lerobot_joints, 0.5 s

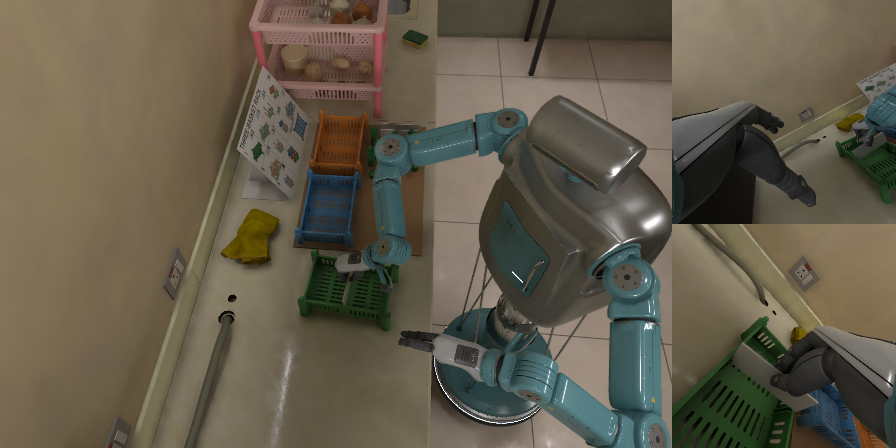R joints 80 24 -93 95 37 -99 102, 534 -155 123, 3 -14 -99, 84 -53 10, 0, tips 16 38 124, 22 52 126, 4 52 125. L joints 58 58 -24 114 89 -62 17, 482 202 395, 18 -51 -84, -79 44 -44, 96, tips 15 12 123, 21 -106 124, 4 -106 125. Torso joints 415. Base. Camera 749 546 1418, -16 -56 -81, -93 35 -6
{"right_j1.pos": 79.8, "right_j2.pos": 24.2, "right_j3.pos": -92.6, "right_j4.pos": 94.9, "right_j5.pos": 36.7, "right_j6.pos": -98.6, "right_j7.pos": 101.6, "right_grip.pos": 0, "right_thumb_x.pos": 16.0, "right_thumb_y.pos": 38.3, "right_thumb_z.pos": 124.2, "right_index_x.pos": 21.5, "right_index_y.pos": 52.3, "right_index_z.pos": 125.8, "right_middle_x.pos": 4.3, "right_middle_y.pos": 52.4, "right_middle_z.pos": 125.2, "left_j1.pos": 57.8, "left_j2.pos": 58.1, "left_j3.pos": -24.4, "left_j4.pos": 113.9, "left_j5.pos": 89.3, "left_j6.pos": -62.2, "left_j7.pos": 17.4, "left_grip.pos": 100, "left_thumb_x.pos": 15.2, "left_thumb_y.pos": 12.0, "left_thumb_z.pos": 123.1, "left_index_x.pos": 21.2, "left_index_y.pos": -105.7, "left_index_z.pos": 124.2, "left_middle_x.pos": 4.1, "left_middle_y.pos": -106.2, "left_middle_z.pos": 125.3, "t1.pos": 414.9, "forward.pos": 0.0, "left.pos": 0.0, "turn_left.pos": 0.0}

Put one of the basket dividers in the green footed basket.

{"right_j1.pos": 78.7, "right_j2.pos": 26.2, "right_j3.pos": -91.5, "right_j4.pos": 96.0, "right_j5.pos": 35.9, "right_j6.pos": -94.9, "right_j7.pos": 102.0, "right_grip.pos": 0, "right_thumb_x.pos": 18.1, "right_thumb_y.pos": 50.4, "right_thumb_z.pos": 120.1, "right_index_x.pos": 20.4, "right_index_y.pos": 43.0, "right_index_z.pos": 121.9, "right_middle_x.pos": 4.5, "right_middle_y.pos": 47.7, "right_middle_z.pos": 122.9, "left_j1.pos": 57.8, "left_j2.pos": 58.1, "left_j3.pos": -24.4, "left_j4.pos": 113.8, "left_j5.pos": 89.4, "left_j6.pos": -62.2, "left_j7.pos": 17.3, "left_grip.pos": 100, "left_thumb_x.pos": 15.2, "left_thumb_y.pos": 12.0, "left_thumb_z.pos": 123.1, "left_index_x.pos": 21.2, "left_index_y.pos": -105.7, "left_index_z.pos": 124.2, "left_middle_x.pos": 4.1, "left_middle_y.pos": -106.2, "left_middle_z.pos": 125.3, "t1.pos": 414.9, "forward.pos": 0.0, "left.pos": 0.0, "turn_left.pos": 0.0}
